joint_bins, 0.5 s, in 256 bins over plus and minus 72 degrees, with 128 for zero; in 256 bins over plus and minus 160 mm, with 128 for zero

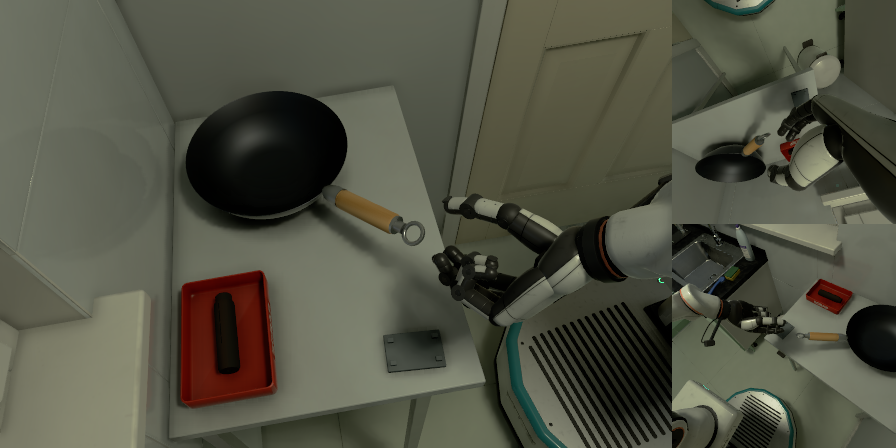R joints -8 -8 133 139 -47 130, 530 -130 1010, 46 -85 -25, 17 37 -92, 60, tips 21 26 177, 34 107 178, 9 107 178, -14 57 94, -30 56 85. Torso joints 465. Base. Camera 753 179 1611, -12 -53 -84, -94 33 -8

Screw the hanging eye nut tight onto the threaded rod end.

128 126 126 132 125 125 113 128 128 128 128 128 128 128 128 128 128 128 128 128 128 128 128 128 128 128
